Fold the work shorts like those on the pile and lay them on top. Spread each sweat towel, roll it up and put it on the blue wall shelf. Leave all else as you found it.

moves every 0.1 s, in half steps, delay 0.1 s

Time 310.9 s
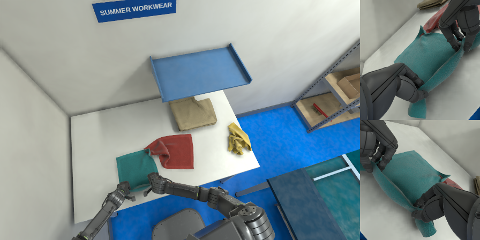C562 R472796297497597477458520588004t513526606i520542606m503543606r489539602l476540592e558743270 L439795286512598482512481403005t513474605i518458606m503455606r489462602l477460591e410713211

R501504510474506498500e484484527 L501502510475494494500e505492544
R499504510474506498500e485480539 L499504510475494494500
R501504512474508498500e487476545 L499504510475494494500
R501506512474508498500e485474545 L499506512475496494500m500507497
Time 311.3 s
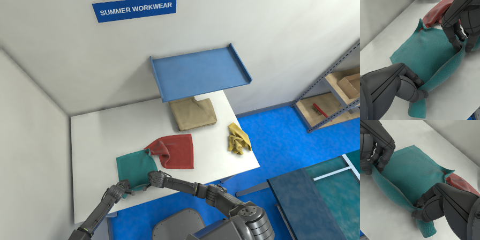C562 R472796298498593463461533586004t513526606i520542605m503543606r489539602l476540592e555740275 L439796287516594469514467407005t513474605i518458606m503455606r489462602l477460591e411712217

R499506512474508498500e485472543 L499506512475496494500
R499508516474508498500e481472543 L497508516475494494500
R497508520476508498500e475470542 L495508520477494494500
R496506526480506497500e471470536 L494506527482496495500
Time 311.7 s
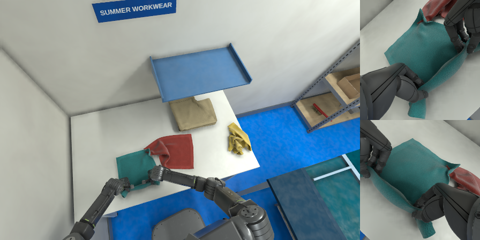C562 R471798300497586450466546582004t512526606i520542605m503543606r490539602l476540592e553735282 L438797289521588457515454413005t512474605i518458606m503456606r489462602l477460591e415712225

R494504529486502497500e470470530 L494502527488498497500
R498502522 L495500520
R499500512 L499500510496500500500
hold
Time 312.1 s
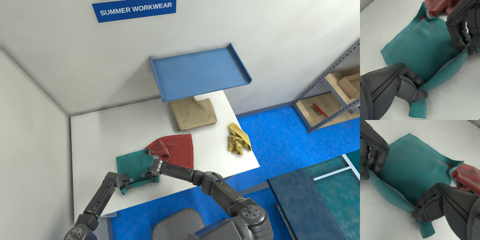C562 R470798303497582443468553578004t512526606i520541605m504542605r490539602l476540592e549732286 L437798293524584451515447416004t512474605i518458606m503456606r489462602l477460591e418713230

hold
hold
hold
hold
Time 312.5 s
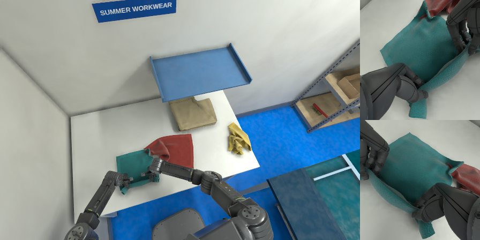C562 R470798304497582443468553578004t512526606i520541605m504542605r490539602l476540592e549732286 L437798293524584450515447417004t512474605i518458605m503456606r489462602l477460591e418713230

R500496504504500500500t501516496i498494498m500499499r499502501l499502500 L500496504504500502500t501485496i499506498m501503498r500497501l499498501
R499492508506500500500t501503498i500507501m500510501r499512502l497511502 L501492508506502504500t501498498i500492501m500491500r499489501l497488503
R499490512508498501500t501488499i500521501m500523500r499524501l499526501 L499490510508502503500t500512499i500478501m500482500r498477501l499474502
R499490512510498501500t501483499i499526500m500525500r500529500l501527499 L499490510510500503500t500517499i500474499m500480499r499472500l501476500
R499492512510498501500t500483500i499523499m500521499r501522498l503519498 L499492510510500503500t500517500i499479498m501483499r501480499l503482498
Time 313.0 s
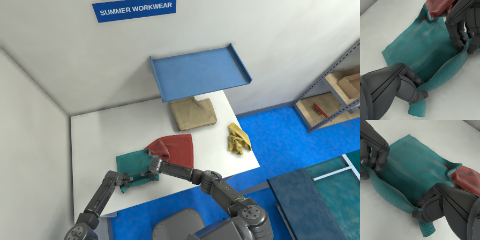C562 R469797305498584446467551580020t513521605i519553607m503555605r488554603l474558594e549731287 L437797295522586453515450415021t512479605i518446607m503445606r488446604l474442594e417712230

R499496510510500501500i498516497m500517499r502517498l502509498 L499494512510500503500t500509500i499484497m501483499r502487498
R499498512510500501500t500497499i498510497m500513499r502513498 L497496512510500503500t500503500i499489498m501487499r502491498l501495499
R497500514510498501500t500499500i498507498r501510499 L497498514510500503500m500490499r501493499
R497500514510498501500m500506501 L497498514508500501500
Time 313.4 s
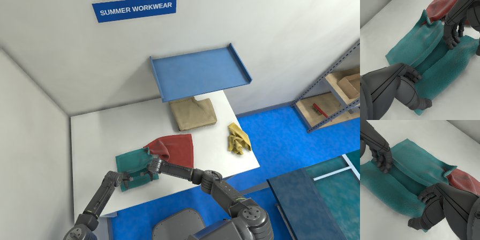C562 R469796308497587451467545583051t513509604i517572604m504573603r491572601l476571592e549731287 L436796297520589459516455412052t512492605i517427604m504428604r490429601l477429592e417712229

R497500514510498501500 L497498514508502501500
R497500514510498501500i500500501m499502502r500503501 L497498514508502503500i500500501m500498501r500499500
R497500514510498501500i501499501r499502501 L497498514510500503500i500501501m500500501r500501501
R497500514510498501500i501498501m499500501r499500501 L497498514510500503500i500503501m500501502r500502501
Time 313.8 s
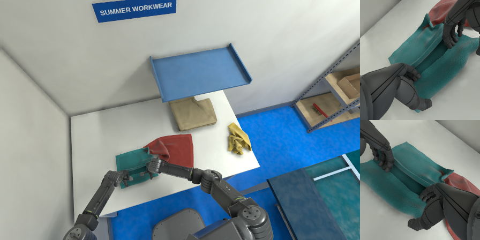C562 R468796310497590456465540585053t512508605i517574604m504574605r491575601l476572592e549731287 L435796300519591463516460410054t512492605i517425604m504425604r490426601l477428592e417712229

R497500514510500501500i501497501m500500501r499499501 L497498514510500503500i500503501m499502501r499503501
R497500516510500501500i500497501m500499501 L497498516510500503500i500503501m499503501
R497500516510498501500m500499501r500499501 L497498516510500503500
R499500514510498501500r500499501 L497500514510500503500i500502500m500502500r500501500
